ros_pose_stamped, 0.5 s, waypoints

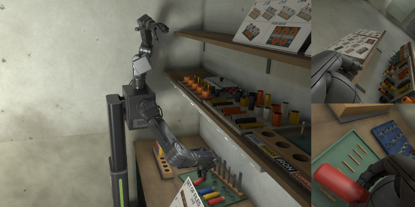R 376 -291 859, 7 -9 -99, -17 98 -10, 25, tips 13 20 105, 19 57 106, 6 57 105, -8 34 48, -18 34 44. L 180 -85 1701, 30 -53 -80, -18 79 -59, 81, tips 13 10 103, 18 -89 104, 3 -90 105, -11 -90 102, -24 -88 86. Base. Camera -227 -1563 1816, 23 92 -32, 97 -25 -2
right_pose: {position: {x: 0.3761, y: -0.2911, z: 0.8592}, orientation: {x: -0.086, y: 0.995, z: -0.047, w: 0.031}}
right_gripper: {position: 0.0246}
right_thumb: {thumb_x: 0.0129, thumb_y: 0.0195, thumb_z: 0.1045}
right_index: {index_x: 0.0195, index_y: 0.0566, index_z: 0.1058}
right_middle: {middle_x: 0.0057, middle_y: 0.0570, middle_z: 0.1050}
right_ring: {ring_x: -0.0079, ring_y: 0.0342, ring_z: 0.0483}
right_little: {little_x: -0.0179, little_y: 0.0336, little_z: 0.0437}
left_pose: {position: {x: 0.1800, y: -0.0850, z: 1.7009}, orientation: {x: -0.135, y: 0.938, z: -0.297, w: 0.115}}
left_gripper: {position: 0.0806}
left_thumb: {thumb_x: 0.0126, thumb_y: 0.0103, thumb_z: 0.1033}
left_index: {index_x: 0.0177, index_y: -0.0890, index_z: 0.1043}
left_middle: {middle_x: 0.0033, middle_y: -0.0895, middle_z: 0.1053}
left_ring: {ring_x: -0.0105, ring_y: -0.0901, ring_z: 0.1021}
left_little: {little_x: -0.0237, little_y: -0.0879, little_z: 0.0857}
base: {forward: 0.0000, left: 0.0000, turn_left: 0.000}

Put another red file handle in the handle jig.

right_pose: {position: {x: 0.3585, y: -0.1929, z: 0.8999}, orientation: {x: -0.121, y: 0.969, z: 0.029, w: 0.215}}
right_gripper: {position: 0.0098}
right_thumb: {thumb_x: 0.0147, thumb_y: 0.0377, thumb_z: 0.0997}
right_index: {index_x: 0.0182, index_y: 0.0454, index_z: 0.1026}
right_middle: {middle_x: 0.0053, middle_y: 0.0485, middle_z: 0.1021}
right_ring: {ring_x: -0.0089, ring_y: 0.0351, ring_z: 0.0474}
right_little: {little_x: -0.0182, little_y: 0.0355, little_z: 0.0429}
left_pose: {position: {x: 0.1802, y: -0.0843, z: 1.7009}, orientation: {x: -0.135, y: 0.938, z: -0.297, w: 0.115}}
